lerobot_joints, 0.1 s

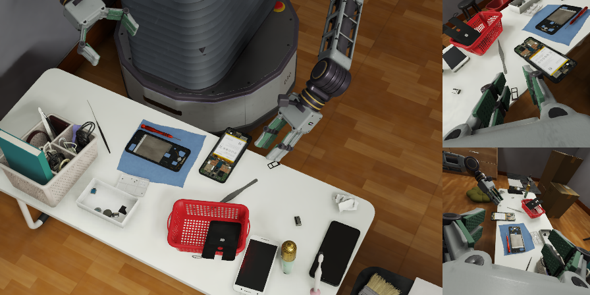R joints 11 20 -29 115 -117 63 -37, 491 55 263, 21 86 -47, 96 -26 -6, 112. L joints -27 25 23 102 71 -52 122, 454 452 55, 66 -35 -67, -47 -88 0, 36. Torso joints 97. Camera 1414 900 1558, -49 -30 -82, -48 87 -3
{"right_j1.pos": 10.6, "right_j2.pos": 19.9, "right_j3.pos": -28.8, "right_j4.pos": 114.7, "right_j5.pos": -116.6, "right_j6.pos": 63.3, "right_j7.pos": -37.4, "right_grip.pos": 100, "left_j1.pos": -27.1, "left_j2.pos": 24.7, "left_j3.pos": 22.8, "left_j4.pos": 102.4, "left_j5.pos": 71.0, "left_j6.pos": -52.5, "left_j7.pos": 121.7, "left_grip.pos": 32, "t1.pos": 96.6}

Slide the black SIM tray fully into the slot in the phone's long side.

{"right_j1.pos": 10.6, "right_j2.pos": 19.9, "right_j3.pos": -28.8, "right_j4.pos": 114.7, "right_j5.pos": -116.6, "right_j6.pos": 63.2, "right_j7.pos": -37.4, "right_grip.pos": 100, "left_j1.pos": -26.2, "left_j2.pos": 28.6, "left_j3.pos": 23.4, "left_j4.pos": 99.8, "left_j5.pos": 74.0, "left_j6.pos": -57.0, "left_j7.pos": 118.5, "left_grip.pos": 32, "t1.pos": 96.5}
